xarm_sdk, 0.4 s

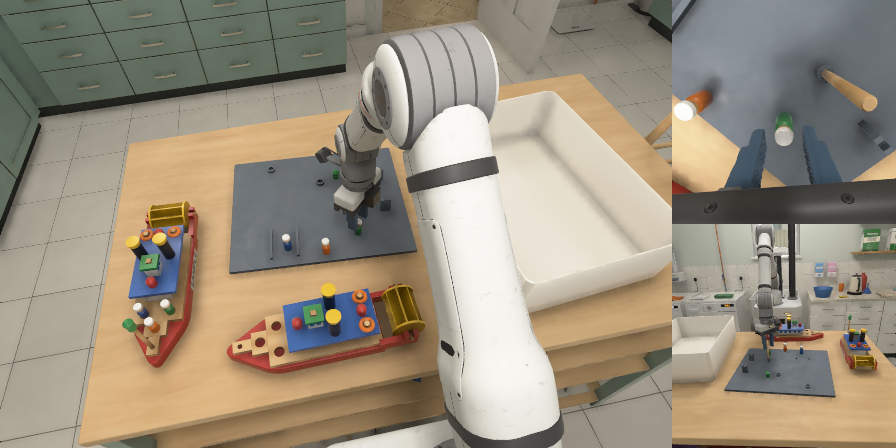R 612 34 64, 0 0 -100, 72 -69 0, 32. Base. Camera 49 156 796, 60 -8 -79, -18 -98 -5
arm.set_servo_cartesian([612.0, 34.4, 63.6, -179.8, 0.1, 46.1])
arm.set_gripper_position(249)
base.move(0.0, 0.0, 0.0)

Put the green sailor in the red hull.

arm.set_servo_cartesian([612.0, 35.0, 37.4, -179.9, 0.1, 46.1])
base.move(0.1, 0.0, 0.0)
